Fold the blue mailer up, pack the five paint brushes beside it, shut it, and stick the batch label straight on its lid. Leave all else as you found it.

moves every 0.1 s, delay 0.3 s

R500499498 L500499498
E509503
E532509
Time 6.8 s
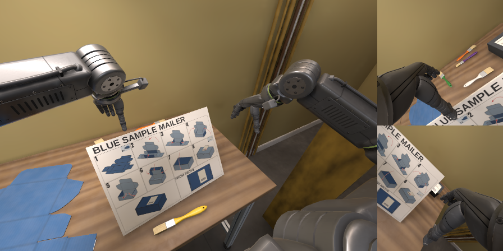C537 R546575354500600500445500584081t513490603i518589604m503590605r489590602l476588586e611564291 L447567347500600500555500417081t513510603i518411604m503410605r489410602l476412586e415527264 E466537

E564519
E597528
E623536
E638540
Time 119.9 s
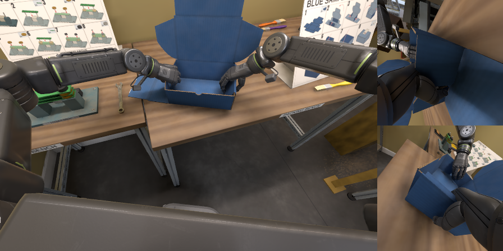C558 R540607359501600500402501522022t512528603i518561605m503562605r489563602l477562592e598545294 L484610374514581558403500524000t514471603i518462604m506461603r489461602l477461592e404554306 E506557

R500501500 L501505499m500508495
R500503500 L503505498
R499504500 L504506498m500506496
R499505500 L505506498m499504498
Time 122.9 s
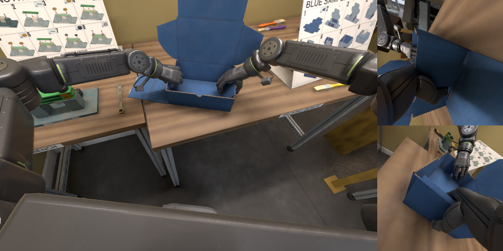C558 R538610360500600500402500522041t512516604i518570605m503570605r489569602l477569592e596546295 L486610373514581557403500524000t514471603i518461604m506461603r489463601l477461592e405554307 E506557

R496492500i500501501m500499501r501506500
R496491499t500495500i500499500m500497500
R497490499t500505501i500497500m500498500r500496500
R497490500t500513502i500495500m500498500r500493500l500498501
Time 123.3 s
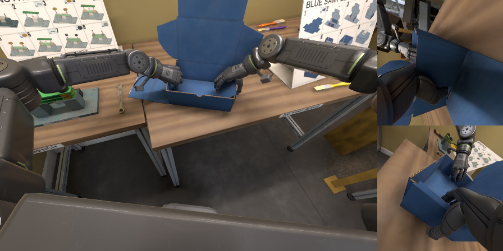C558 R537608360500600500402500522065t513500603i518578605m503578605r489576602l477574591e596545295 L486610373514581557403500524000t514471603i518461604m506461603r489463601l477461592e405555308 E506557

R498493500t500513501
Rt500510500i500496500m500498500r500496500l500497500
Rt499498500i500501500m500499500r500503500l500503499
Rt499495500
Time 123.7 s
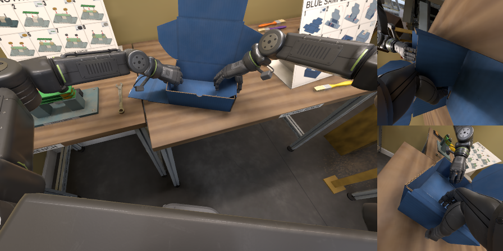C558 R536604360500600500402500522060t513503605i518576605m503577605r490574602l477575592e596543295 L486610373514581557403500524000t514471603i518461604m506461603r489463601l477461592e406555308 E506557

Rl500502500
Rl500501500
Rt500500499
hold
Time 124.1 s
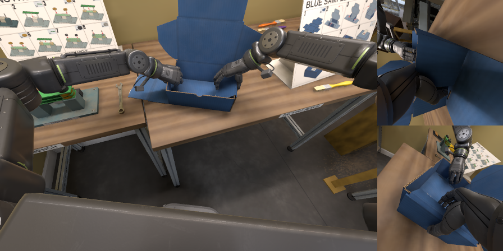C558 R536604360500600500402500522059t513504605i518576605m503576605r490576602l477578591e596543295 L486610373514581557403500524000t514471603i518461604m506461603r489463601l477461592e405555308 E506557

R498499499t500501500
Rm500500501
hold
hold
hold
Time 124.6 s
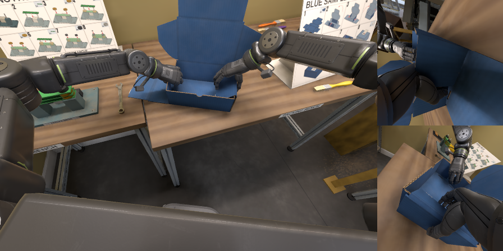C558 R536604360500600500402500522060t513503604i518576605m503576605r490576602l477577591e596543295 L486610373514581557403500524000t514471603i518461604m506461603r489463601l477461592e406554308 E506557

R500503500t500505500i500495500r500495500l499495501
R500505500
R500506500t500505500l500496500
R499506500t500506500m500498499r500497500l500500499
R499506501t501521498i500491500m500494499l499502499
R500506501t502534493i499484499m500491499l499502499
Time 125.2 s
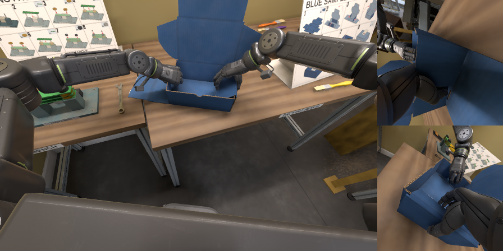C558 R536605360500600500402500522055t513506604i518573605m503576606r490572602l477570593e596544295 L486610373514581557403500524000t514471603i518461604m506461603r489463601l477461592e406555308 E506557

R500505500t503535491i499482498m500491499l499503498
R500504500t504536487i500480495m500488498r499499500l499502498
R499503500t503525490i500483495m500487498r499493500l499496498
R500503500t501518493i500486496r500488500l499490499
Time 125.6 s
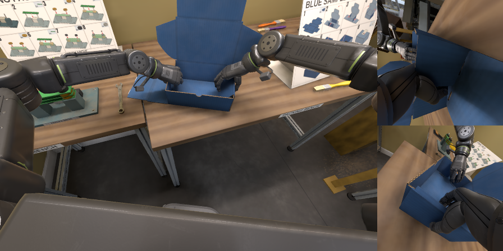C557 R536607360500600500402500522028t513523603i517561605m503567605r490570602l478569593e595545296 L486611373514581558403499524000t515470602i518460605m506462603r490465600l477461592e405555308 E506557

Rt501516493m500493499r500488500l500490499e499499500 Li497520489m498503498
R500502500t501519491i500486495m500494499r500491500l500492500 Le500502500
R500502500t501519492i499486495m500494499r500493500l500493500
R501501500t501517493r500495500l500495500
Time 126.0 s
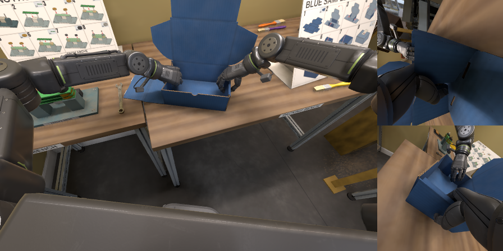C557 R537608360500600500402500522007t514534600i517552603m503555603r489562602l477563592e596545295 L486611374514580559403499523000t516470602i518460605m506463603r490465600l477461592e405555307 E506557

R501502499t500514495i499488496r500496500l500496500
R502502499t501515493i500486494m500495498r501494498
Rt501518491i500484493m500494498r501493498
R503503499t502520490i500482492m501492497l501497499
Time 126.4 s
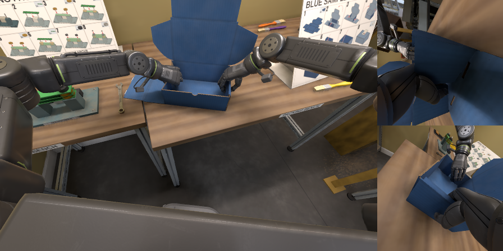C557 R538607360500600500402500522004t514535601i516551604m503553603r489554603l477555592e596545295 L486611374513580559403499523000t516470602i518460605m503463603r490465600l477461592e406554308 E506557

R504502499i500482493
Rm501492497 Lt500473486i497521488m501504497
R505503499
R506503499i503480492m500491497r500493497l500498500 L501506499
R507503500
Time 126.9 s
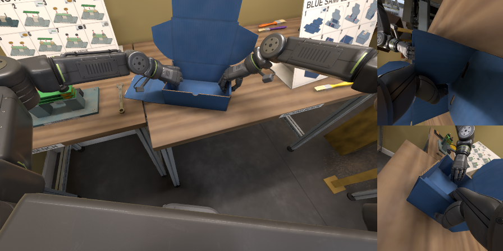C557 R538607359500600500402500521004t513536601i515551604m504553603r490554603l477554592e597545295 L486611374514580558403500523000t516470602i518460605m503463603r490465600l477461592e406553308 E506557

R507503500
R507503500
Rt502519491i504480491m500490496r501494498l501497499
hold
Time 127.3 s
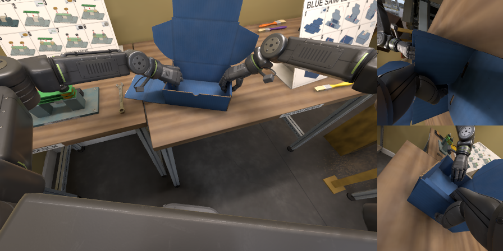C557 R539607359500600500402500521004t512536601i513551604m503552604r489553602l476554592e598545295 L486611374514580558403500523000t516470602i518459605m503463602r490465600l477461592e406554308 E506557

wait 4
R502504501
R498506502t502518492m501490495l500498500
R497509502
R497511502t502520490
R498513501
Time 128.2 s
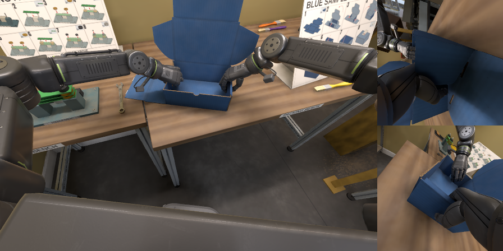C557 R538607359500600500402500521004t512535602i513550604m503551603r489553602l476553591e597545295 L486611374514580558403499524000t516470602i518459605m503463602r490465600l477461592e406554308 E506557

R499515501t503524488i503485494m501495498r500498499l501498500
Rt506529484i503489495m501498500r500497499
hold
hold
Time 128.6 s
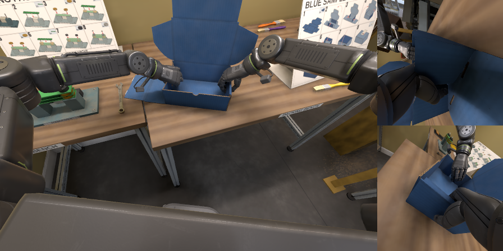C557 R537609360500600501402500522004t511531603i514546602m503548601r489549601l476552592e596546296 L486611374514580558403499523000t516470602i518459605m503463602r490465600l477461592e406554309 E506557

hold
R499509500t505525487i499490496m500497500r501498500l500498500 L499505499t501476488i497519490m501503498
R499510500t504521490i499492497m500499500 L499503499t500480492i498516492m501502499r500500501
R499511500t503518492i500494498m500499500r500499500 L499502500t499484494i498515493m501501500
R499512499t503515494i500495499m499500500l500499500 L500501500t499486495i498513494m501500500r500499501
R499513499t502514495i500496499 Lt499487495
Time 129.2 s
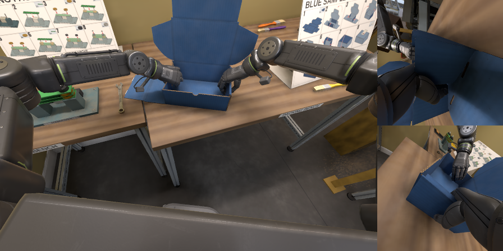C557 R537610360500600501402500522004t512532602i517548603m504549603r490550602l477551592e596547296 L486611374513580558403499523000t516470602i518459605m503463602r490465600l477461592e406554308 E506557

R499515499t502512495 L500501500t499488496i498512495
R498517499t502512496i500497499m500501501 Lt498489496i498511495
R498518499t502512496 Lt498490497i497510496
R499518499t502512496l501500500 L500502500m500499500l500499500
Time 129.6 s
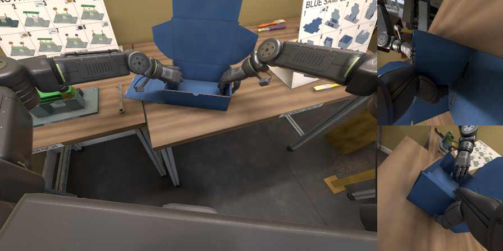C557 R538611360500600501402500522005t512531603i517548603m503550603r489550602l476551592e596547296 L486610374514580559403499523000t516471603i518459605m504462603r490464601l477461592e406554308 E506557

Ri500499500 Li496508497
Rt502512496 Li501507497
Lt498489496
hold
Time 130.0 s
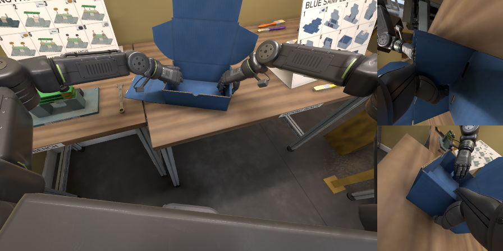C557 R537612361501600503402500522007t512529603i517547603m503551604r489549601l476550592e596548297 L486610374514580559403500523000t516472603i515461604m504462603r490464601l477461592e406554309 E506557

hold
hold
L500501501500500500500i499505498
hold
hold
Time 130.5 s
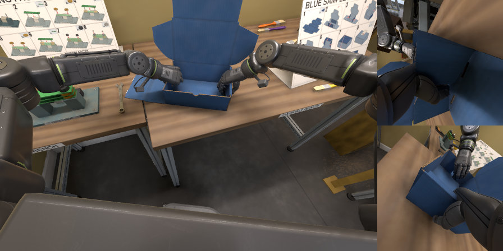C557 R537612361501600503402500522007t513529603i517547603m503551604r489549601l476550592e596548297 L486610374514579559403500523000t517473603i518461604m504461603r490464601l477460592e406554309 E506557

hold
L500501501500500500500
hold
hold
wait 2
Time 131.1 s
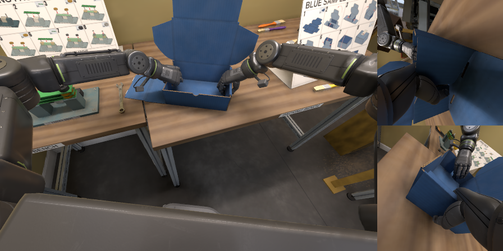C557 R537612361501600503402500522007t513529603i517547603m503551604r489549601l476550592e596548297 L486610374513580558403499523000t517473603i518461605m504461603r490464601l477460592e406553309 E506557

L501501501501501499500t499495499i499502499
L501501501502501499500t500501500i500499500
L501502500t500501500m500499500r500499500l500499500
L501502501502500499500t500501500i500498501m500498500r500498500l500498500
Lt499501499i500497501m500497500r500497500l500497500
Lt499503499i500494501m500495500r500495500l500496500
Lt497504501i500490501m500490502r500492500l500492500
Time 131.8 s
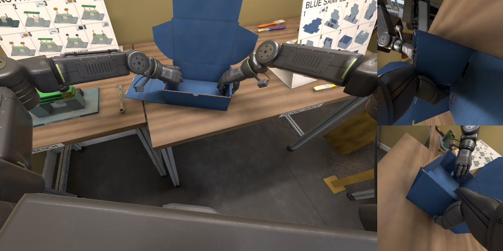C557 R537612361501600503402500522007t513529603i517547603m503551604r489549601l476550592e596548297 L486610374514579559403499524002t517475604i518461604m504461603r490464601l477460592e406554309 E506557

Lt496505501i500487501m500491502r500489501l499488500
Lt495504502i500490500m500493502r500492500l499491500
Lt496503501m500496501r500492501l500494500
Lt497501500
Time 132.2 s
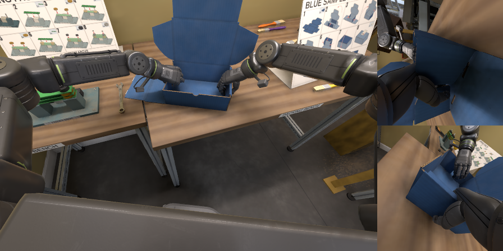C557 R537612361501600503402500522007t513529603i517547603m503551604r489549601l476550592e596548297 L486610374514579560403500523012t516479604i518455606m504453604r490457601l478454592e406554309 E506557

L500502501t498500500
hold
L500501501t500502500i500498500m500497500r500496500l499497500
L500501500t500507499i500494499m500493500r500492500l499492500
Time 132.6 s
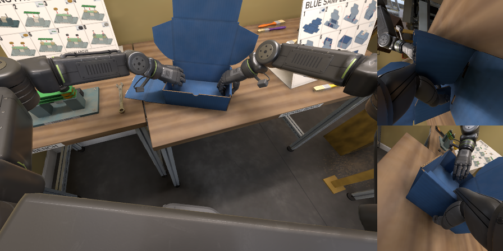C557 R537612361501600503402500522007t513529603i517547603m503551604r489549601l476550592e596548297 L486610374514579560403500523022t511482605i518447606m504448605r490449602l477446592e406554308 E506557

L500500500t501507499
L499499500t501506499
L499498500t501506500i500496500m500496500r500497500l500497500
L499495499t501510499i500492500m500492500r500492500l500492500
